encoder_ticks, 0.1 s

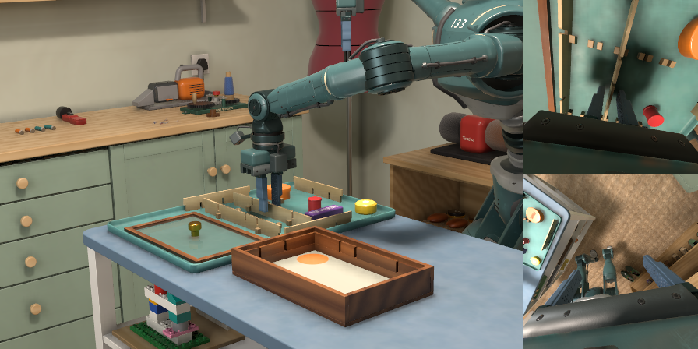R joints 138 53 -109 115 -56 97 -121, 356 -217 322, 0 0 -100, 0 -100 0, 110. L joints 91 39 -108 82 -87 72 -7, 528 233 33, 0 0 -100, -76 -65 0, 23. Torso joints 399. Base. Camera 412 1850 495, 8 -97 -24, -100 -7 -3
3618,2646,811,3353,1411,3153,677,110,3081,2494,814,2980,1061,2869,1966,23,399,0,0,2048

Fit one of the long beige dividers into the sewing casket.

3618,2646,811,3353,1411,3153,677,110,3081,2495,814,2981,1060,2869,1971,0,399,0,0,2048
